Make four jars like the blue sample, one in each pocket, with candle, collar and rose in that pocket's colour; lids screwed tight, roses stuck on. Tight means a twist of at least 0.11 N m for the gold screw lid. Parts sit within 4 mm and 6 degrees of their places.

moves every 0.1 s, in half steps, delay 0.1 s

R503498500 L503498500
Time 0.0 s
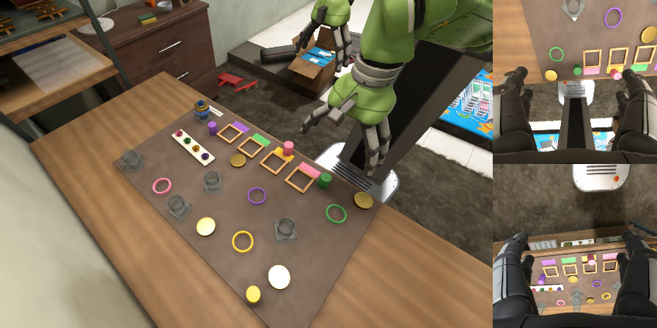C555 R551590409500600500567500426126t518426647i518574647m482574647r482426647e607555454 L542587321500600500432500574126t518574647i518426647m482426647r482574647e612540351

B502498501
B508492502
B516484504
B524476506
R489504503 B531469507
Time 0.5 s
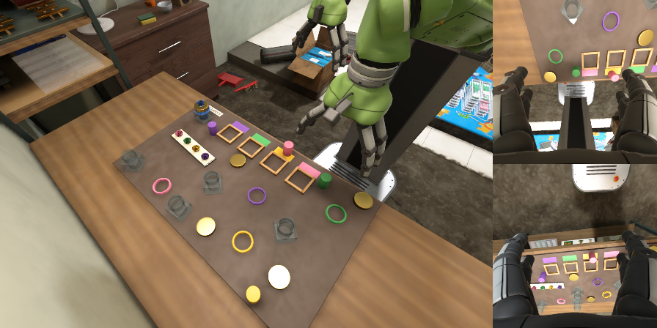C555 R542589408499600500568500427126t518426647i518574647m482574647r482426647e598555454 L535587319500600500431500573126t518574647i518426647m482426647r482574647e604540351

L489504503 B538463509
B543458510
B546455512
B548453512
B549452512
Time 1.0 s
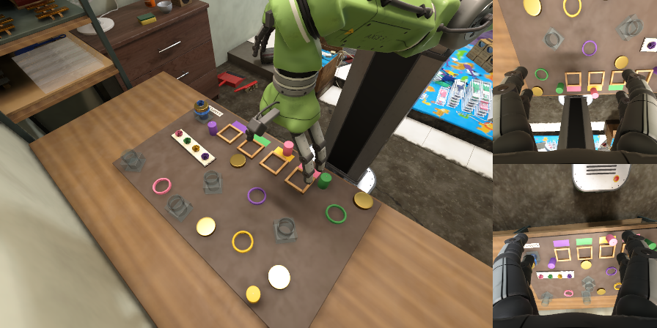C555 R508590404500600500571500430126t518426647i518574647m482574647r482426647e565555453 L505587316500600500429500570126t518574647i518426647m482426647r482574647e575540350

B548453511
B546455511
B543458511
B538463510
B532469508
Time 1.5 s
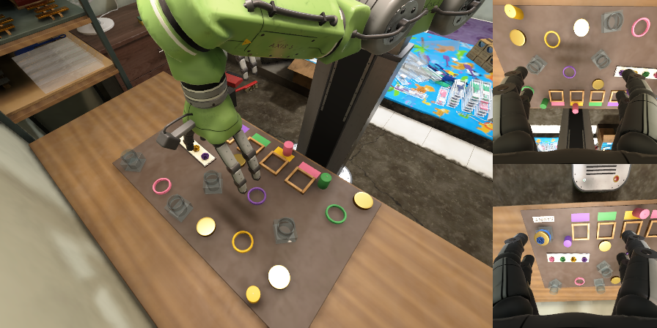C555 R479590400501600500574500432126t518426647i518574647m482574647r482426647e532555451 L479587312500600500426500567126t518574647i518426647m482426647r482574647e546540348

B525475506
B518482504
B509490502
hold
hold
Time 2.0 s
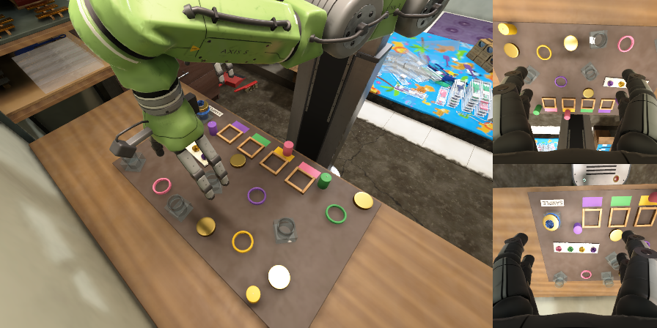C555 R469590399500600500575500433126t518426647i518574647m482574647r482426647e520555450 L469587310500600500425500566126t518574647i518426647m482426647r482574647e536540348

hold
hold
hold
hold
hold
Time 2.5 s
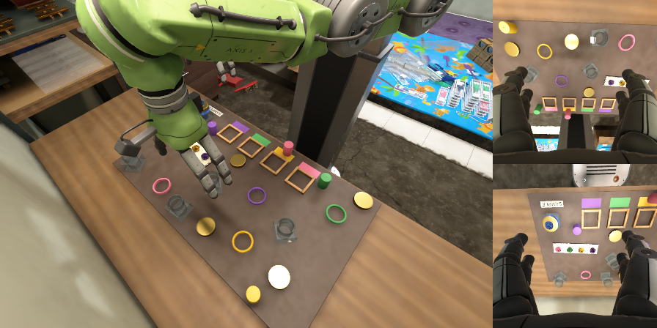C555 R469590398500600500575500433126t518426647i518574647m482574647r482426647e520555450 L470587310500600500425500566126t518574647i518426647m482426647r482574647e535540348

hold
hold
hold
R504508484500498500500t500503500i500498500m500498500r500502500 L514508497500484500500t500497500i500503500m500503500r500497500
R501518467500494500500t500508500i500492500m500492500r500508500 L525520494500468500500t500492500i500509500m500509500r500491500
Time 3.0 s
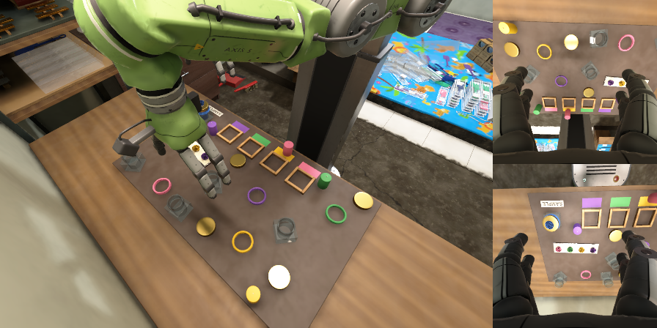C555 R469591396500600500575500434126t518428647i518572647m482572647r482428647e519555449 L471588310500600500420500561126t518572647i518428647m482428647r482572647e536541348

R501528453500492500500t500512500i500488500m500488500r500512500 L537532491500462500500t500488500i500512500m500512500r500488500
R502532446500494500500t500510500i500489500m500489500r500511500 L542534488500462500500t500490500i500511500m500511500r500489500
R504534445499494501500t500507500i500489500m500490500r500511500 L548536488500460500500t500492500i500511500m500511500r500489500
R505534443499494501500t500505500i500489500m500489500r500511500e476518471 L549536490500460500500t500494500i500511500m500511500r500489500
R504534442499494501500t500505500i500489500m500489500r500511500e478504471 L548538491500462500500t500495500i500511500m500511500r500489500
